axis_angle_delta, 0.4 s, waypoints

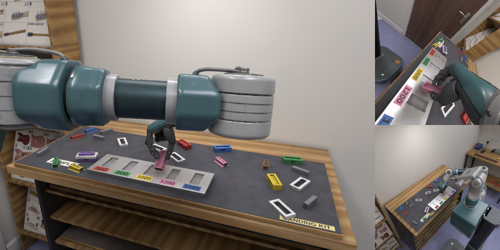R 433 -236 82, 1 0 -100, -2 100 0, 19, tips 16 27 125, 24 58 125, 6 63 125, -10 42 60, -22 40 55. Base. Camera -243 -544 456, 89 30 -36, 32 -95 1

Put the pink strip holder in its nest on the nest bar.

position: -0.4 -4.2 -2.2; rotation: -0.29 0.25 -0.92 0.7; gripper: 1.3; thumb: -0.1 0.4 -0.1; index: 0.0 0.0 0.0; middle: 0.0 -0.4 -0.1; ring: 0.0 0.0 0.0; little: 0.0 0.0 0.0
base: 0.0 0.0 0.0
